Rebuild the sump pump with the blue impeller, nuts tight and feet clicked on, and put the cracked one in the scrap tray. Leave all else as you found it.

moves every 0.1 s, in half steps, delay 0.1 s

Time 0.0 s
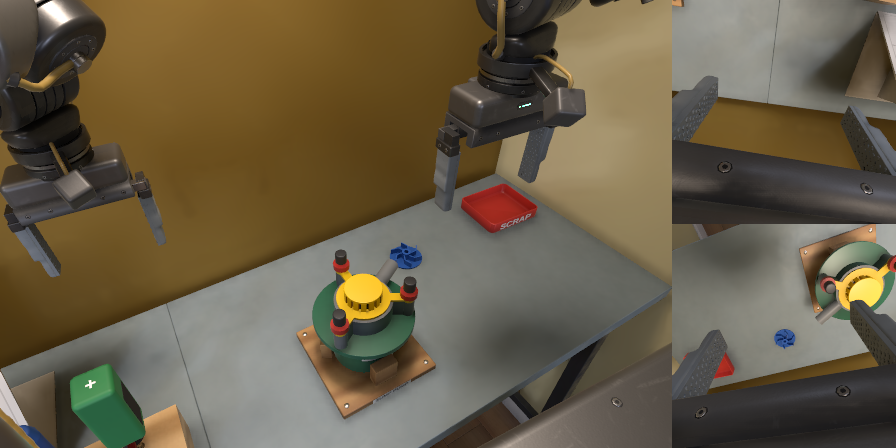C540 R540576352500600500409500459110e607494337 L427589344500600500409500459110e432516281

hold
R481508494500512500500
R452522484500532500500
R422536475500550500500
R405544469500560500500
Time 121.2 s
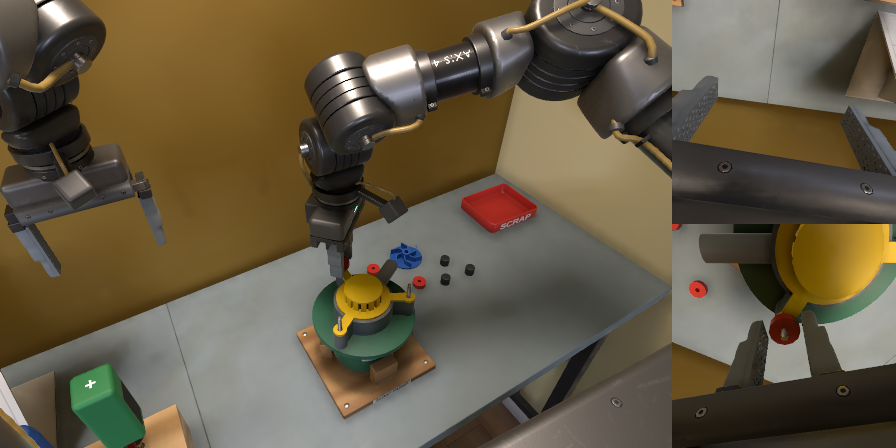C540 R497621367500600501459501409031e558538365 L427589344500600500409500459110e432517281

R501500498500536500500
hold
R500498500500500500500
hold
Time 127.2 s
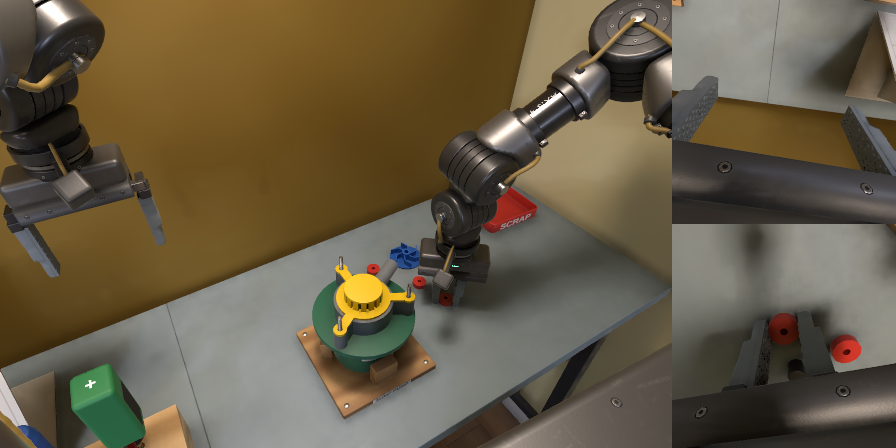C540 R543657377500600500402500521025e591549387 L427589344500600500409500459110e432516281

hold
hold
R500500500500500500513 L500500500500500500464
hold
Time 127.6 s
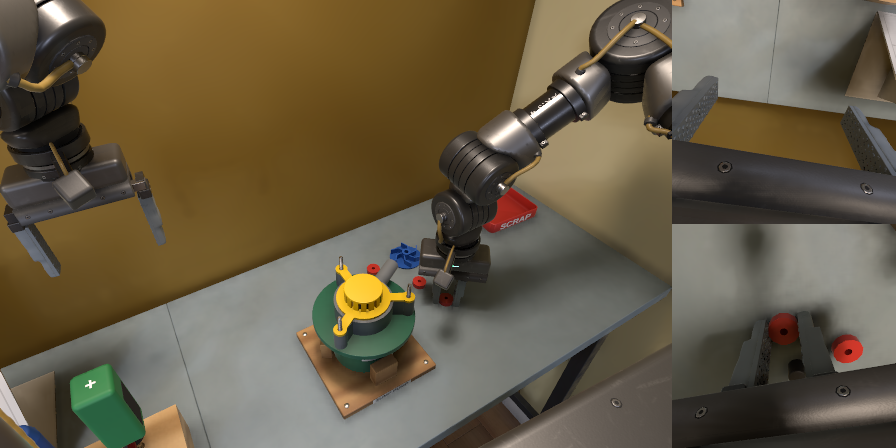C540 R543657377500600500402500521025e591549387 L427589344500600500409500459110e432517281

hold
hold
hold
hold
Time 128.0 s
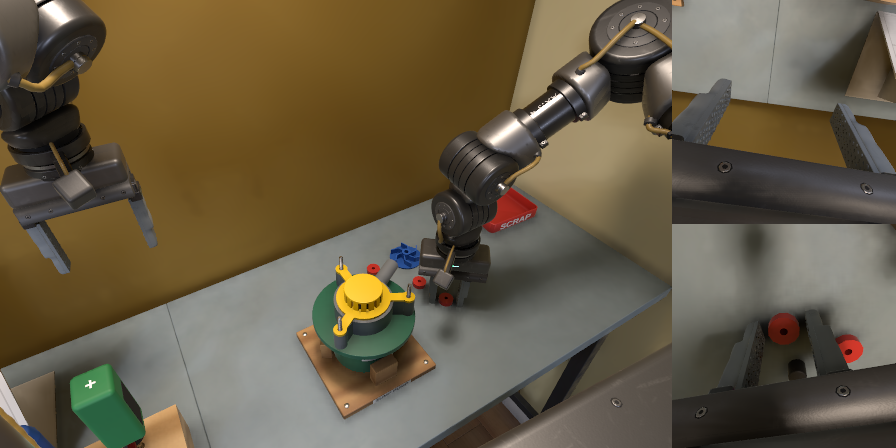C540 R543657377500600500402500521038e591549387 L427589344500600500409500459082e432517281

hold
hold
R500480500 L518502501500514500500
R500444500500502500500 L550510505500536500500
R501408498500506500500 L582516509500560500500
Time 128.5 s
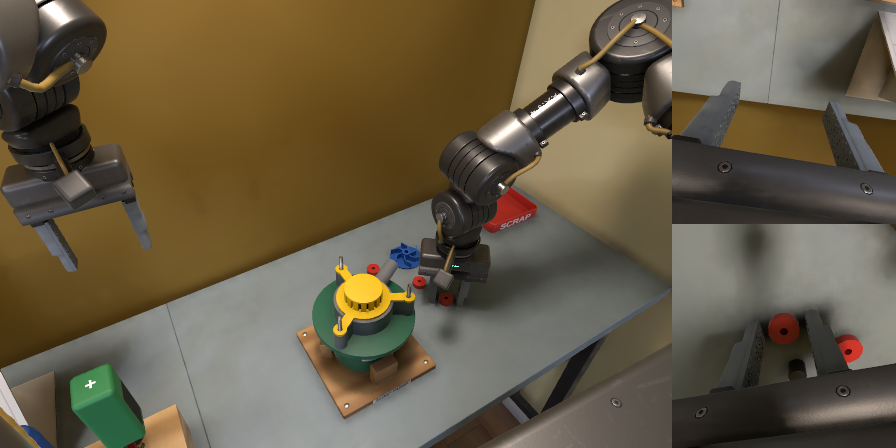C540 R543656377500600500402500521038e592549386 L428590344500600500408500462074e432517281

R501388498500508500500 L600520510500574500500
R501380498500510500500 L609522511500580500500e525488521
R502380501500512500500 L609524513500580500500e531486527
R504378505500512500500 L611524514500582500500e535488531
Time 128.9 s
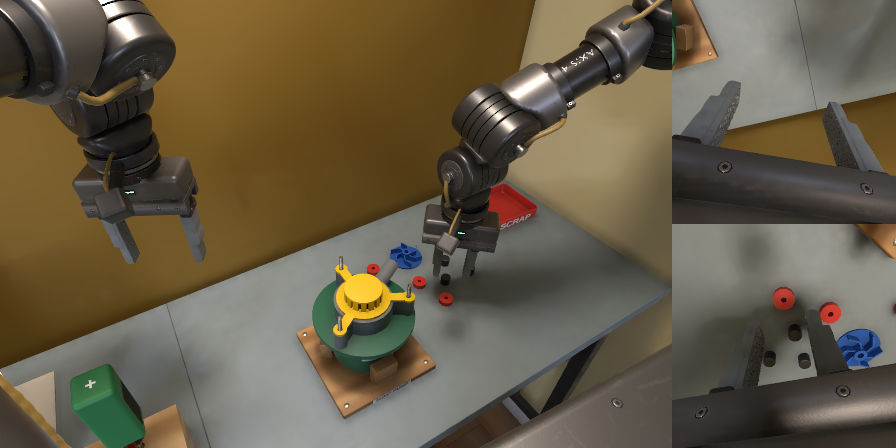C540 R543636377500600500403499525038e597535381 L445593346500600500400500506074e435515284

R508382514498514499500 L609522513501582498500e537492537
R520396534498516499500 L610522512501582498500e540494539
R534418563500520500500 L609522513500582500500e547494543
R548446587500522500500 L609524513498582499500e554496547
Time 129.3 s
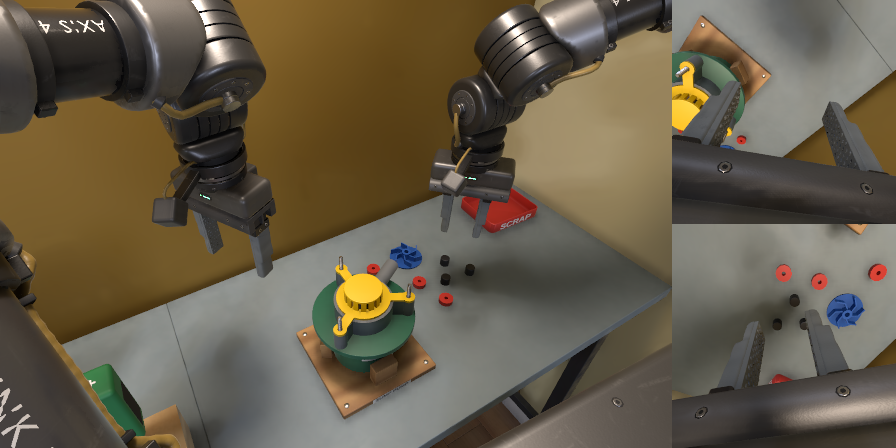C540 R545613380500600500406500535038e605522374 L467598348500600500419500559074e443513290

R556474600500520500500 L609524513498580499500e557496546
R555492598500518500500 L609524513499580497500e561496546
R545500583501514498500 L608524513501582498500
R530502556501510498500 L595532510501572498500
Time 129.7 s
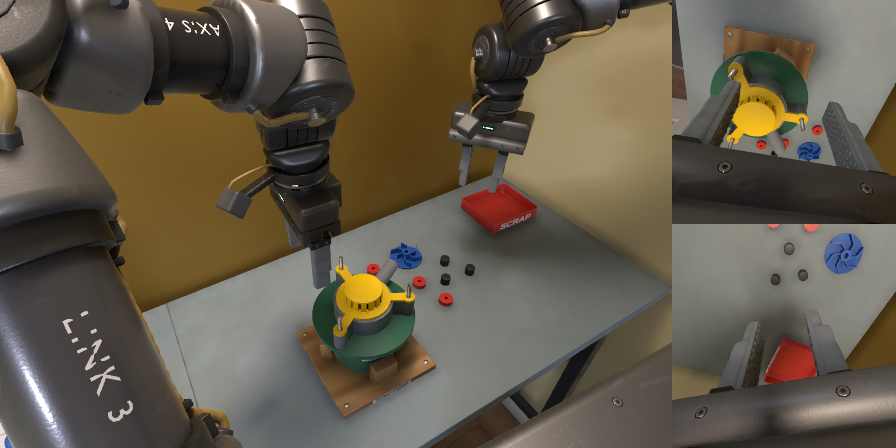C540 R555606398499600500412499547038e612521373 L489603351500600500463500593074e454512300

R515502527 L571548508500554500500
R503500506 L541562505500530500500
L517568503501514498500
L503562499
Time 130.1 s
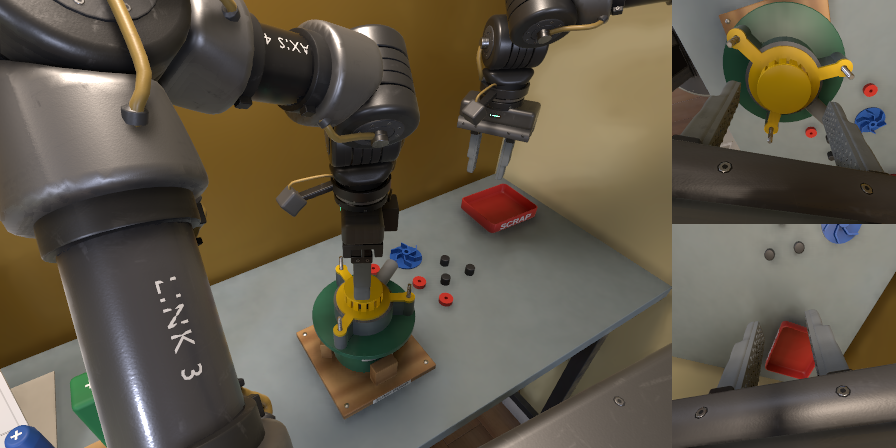C540 R560606405500600500414500551038e613522374 L504612352499600499501501600074e464515309

L498548499e497524521
L498528499
L500512500
hold
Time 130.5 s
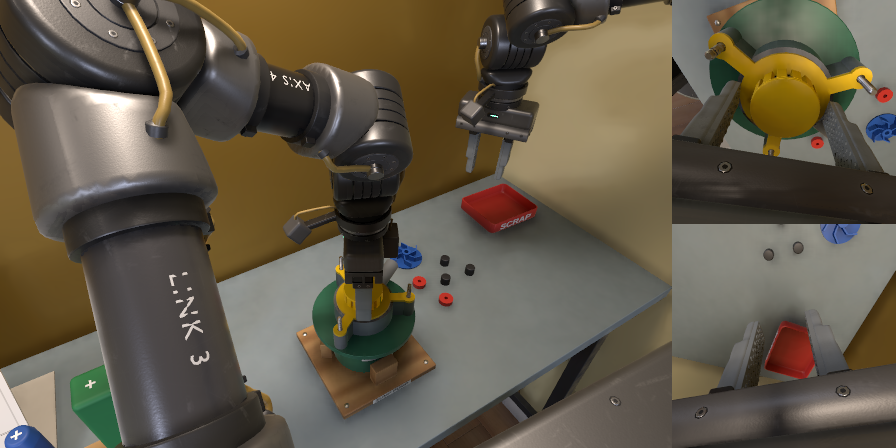C540 R559606405500600500414500551038e613522374 L504622352500600500503500600074e464520314

hold
hold
hold
R500500500500500500540 L500500500500500500460
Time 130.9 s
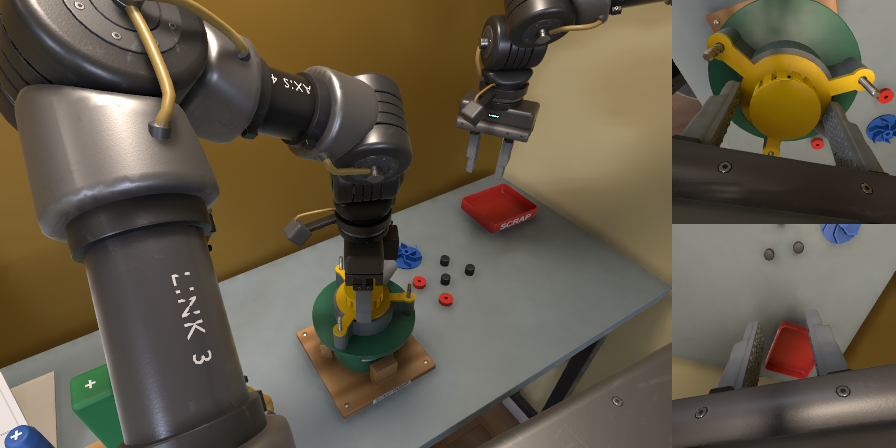C540 R559606405500600500414500551038e613522374 L504622352500600500503500600074e463521314

R500500500500500500540 L500500500500500500460
R500500500500500500540 L500500500500500500460
R500500500500500500540 L500500500500500500460
R501500498500500500540 L501500498500500500490
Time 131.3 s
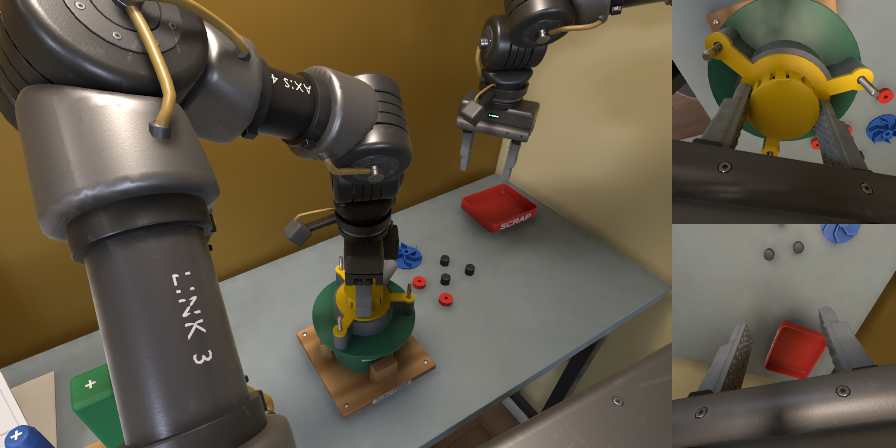C540 R559606405500600500414500551068e613522374 L504622352500600500503500600055e463521314

R501500498500500500528 L501500498500500500490
L501500498500500500490
R500498500
R496498495500506500500 L500496500
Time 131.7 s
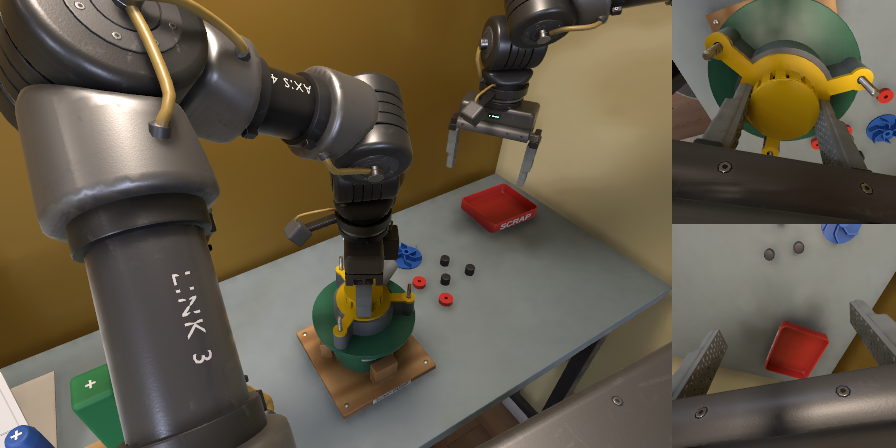C540 R559606405500600500414500551110e613522374 L504622352500600500503500600055e463521314

R478498478500538500500 L500474500
R456500457500572500500 L500450500
R436500439500602500500e464506503 L498434499
R429500430500616500500 L493432496
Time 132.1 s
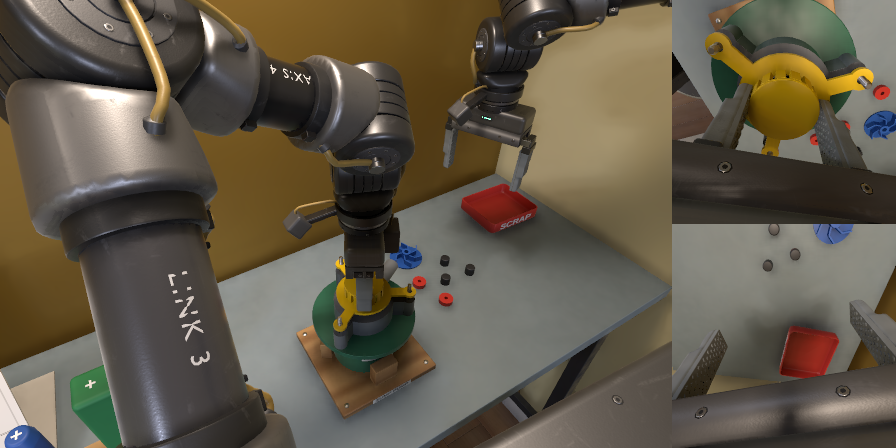C540 R555606402500600500428500569110e611522375 L505618352500600500503500600055e463518312

R427498427500622500500 L468442496
R427500427500624500500 L439456493
R426500428500624500500e440498489 L408476492e452486455
R424500427499624502500e435494482 L390490488e443492454
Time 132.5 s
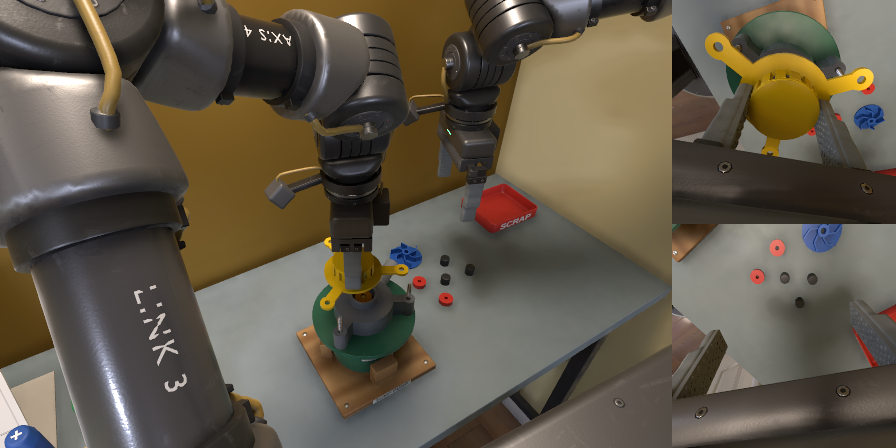C540 R541606388500600500500500600110e602524375 L499606352500600500503500600055e460513304

R425498426499624502500e433486472 L382498486e439500454
R425500426499624502500e431496475 L380500485e430514461
R427500429500624500500e429500476 L381500488e427526463
R427500429497624501500e429500471 L382500489e424536468
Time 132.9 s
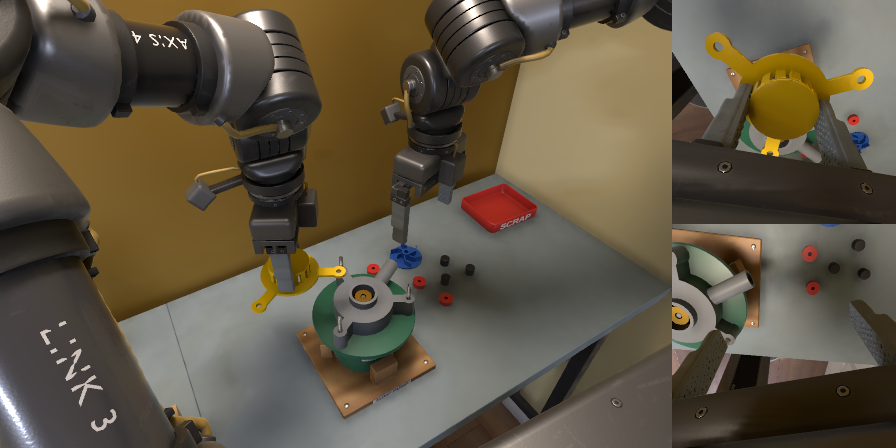C540 R526606373500600501575500566110e588523371 L477605349501600500503500600055e448513295

R427500429497624501500e427504470 L382502489e434534467
R427500429500622500500e426504465 L385502488e437536469
R436514434500610500500e430512470 L399502487e453528473
R446532445500594500500e437524481 L418506491
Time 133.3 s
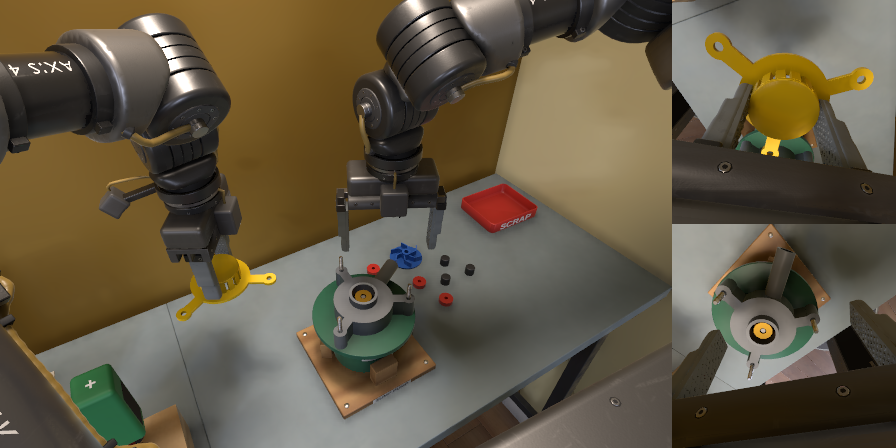C540 R512606360500600500599500490110e574523365 L453605347501600500503500600055e434520289

R468556468499558502500e455540502 L452506496
R486572488499526502500 L483502502
R502580501
R503576502
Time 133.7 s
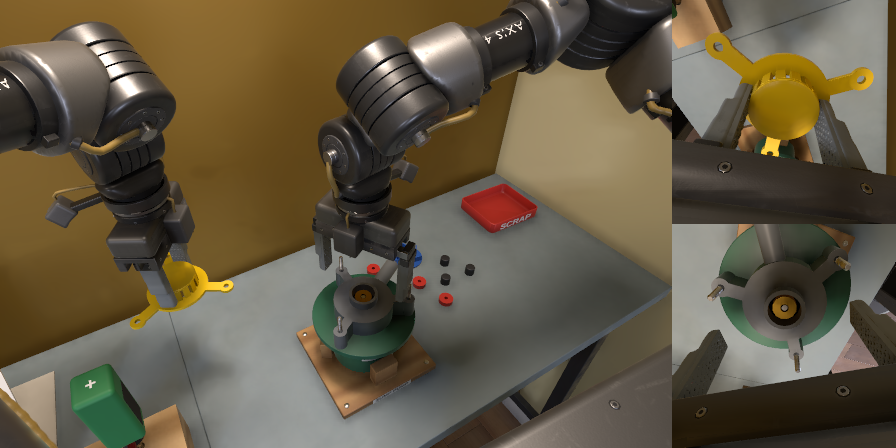C540 R504616352500600500585500447110e564530364 L442606346501600500503500600055e429522286

R503562499
R498544499 L499500497
R498522499
hold
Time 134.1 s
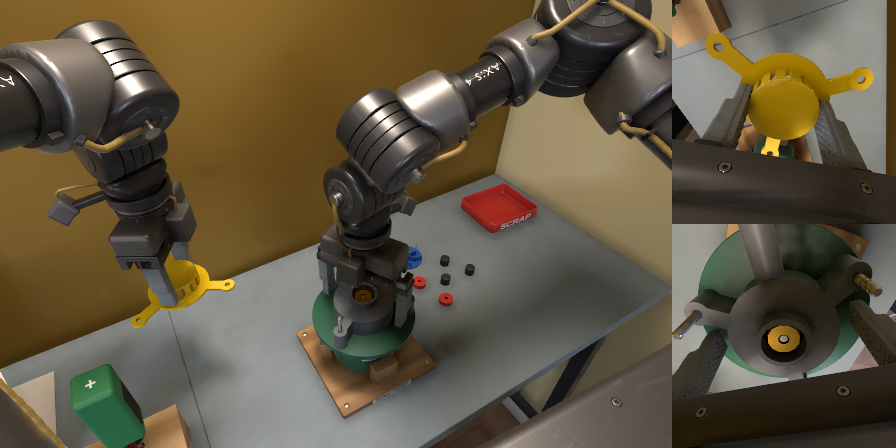C540 R504628352500600500585500447110e561538368 L442606346500600500503500600055e429522286

hold
hold
hold
R500498500500500500460
R500498500500500500460
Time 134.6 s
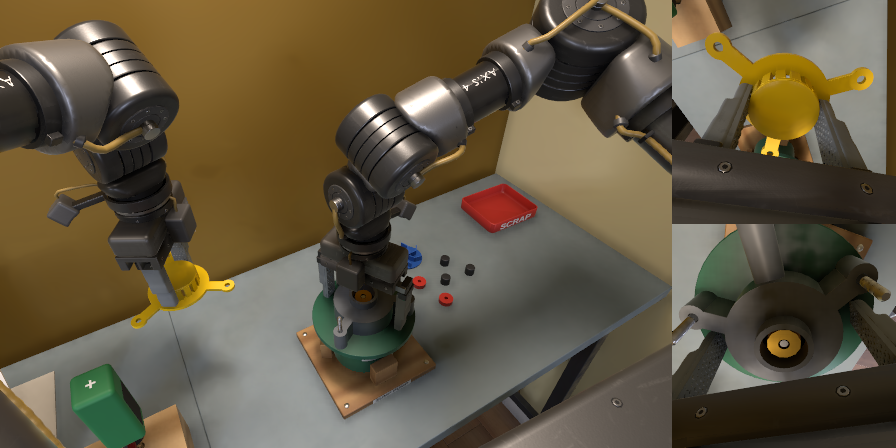C540 R504629352500600500585500447110e561539368 L442606346500600500503500600055e429522286

R502500501500500500460
R500500500500500500460
R500500500500500500460
R500500500500500500490
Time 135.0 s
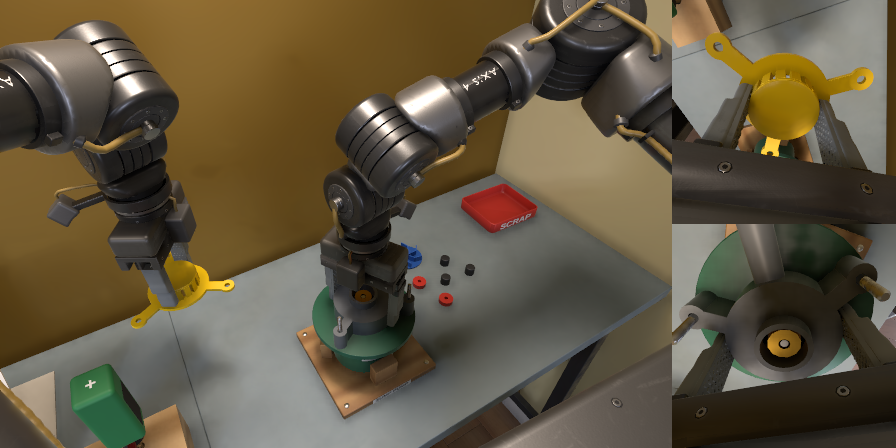C540 R504629352500600500585500447087e561539368 L442606346500600500503500600055e429522286

R500486500500500500490
R500462500500500500490
R501440498
R501432498
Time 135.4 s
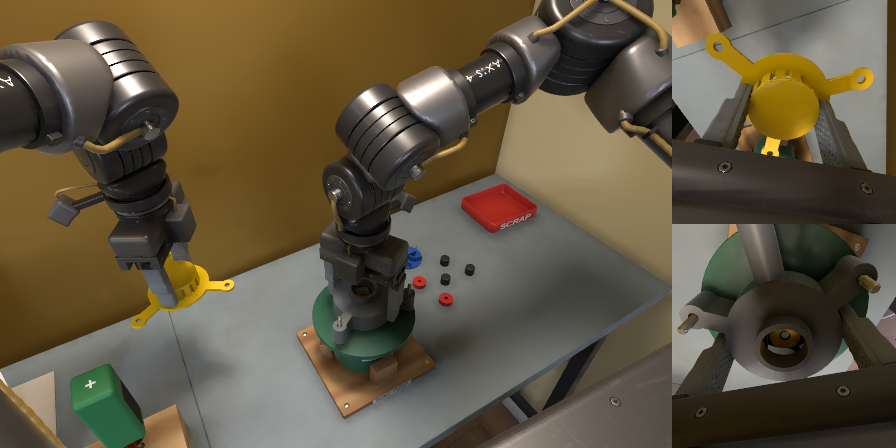C540 R504625352500600500585500447087e562537368 L442606346500600500503500600055e429522286

R502432501e514452476
R500430500
R503430499
R504428500
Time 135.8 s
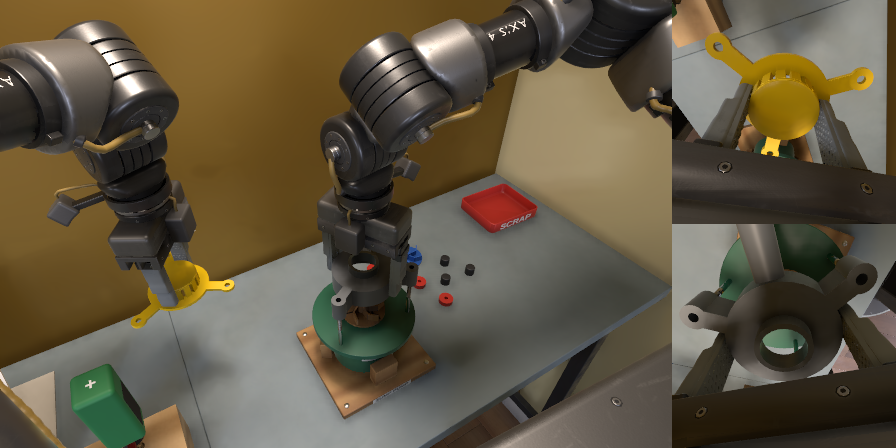C540 R504611352500600500585500447087e565528363 L442606346500600500503500600055e429522286

R528440507e537450479
R565462516e568454502
R599482524e595468526
R615494528
